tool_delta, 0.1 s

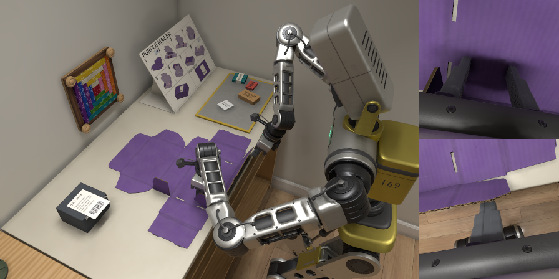R 168 959 928, -36 92 17, 43 1 90, 0. L -27 994 771, -7 100 3, 44 0 90, 50. Base. Camera 1010, 0 69 72, 100 0 0

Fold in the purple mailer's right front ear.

R528504517500500500500 L499501517500499500500 B500500500
